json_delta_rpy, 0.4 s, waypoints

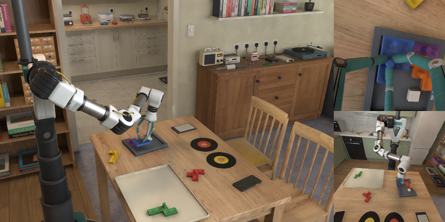R 542 59 831, -26 13 -96, 25 97 6, 11, tips 0 -11 199, 10 6 199, -11 6 199. Base. Camera -83 -1588 1802, 39 82 -41, 90 -43 0

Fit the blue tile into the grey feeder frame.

{"arm": {"position": {"x": -1.1, "y": 0.0, "z": -7.8}, "rotation": {"roll": -0.4, "pitch": -0.8, "yaw": 0.0}, "grip": 0.00, "thumb": {"thumb_x": 0.0, "thumb_y": 12.7, "thumb_z": -4.7}, "index": {"index_x": -16.9, "index_y": -9.6, "index_z": -7.8}, "middle": {"middle_x": 16.9, "middle_y": -10.6, "middle_z": -7.8}}, "base": {"forward": 0.0, "left": -0.1, "turn_left": 0.0}}
